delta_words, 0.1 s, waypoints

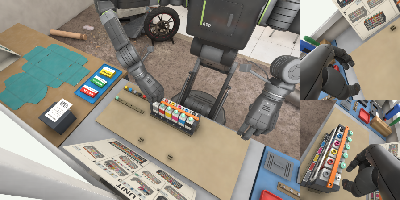R -24 618 423, 0 100 0, 75 0 -66, 10, tips 14 29 124, 15 63 126, 7 45 64, -10 43 57, -22 42 52. L 282 568 254, 0 100 0, 54 0 84, 40, tips 15 -19 124, 24 -74 125, 6 -74 125, -10 -41 66, -22 -39 59. Base. Camera 772, -7 83 56, 100 8 0

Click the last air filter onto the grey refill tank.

R left 70 away 30 cw 22t500501500i500502500m500499505r500498506l501498505 L left 1 away 1 tipaway 0 close 1t500500500i500500500m500500500r500500499l500500500 B500500500
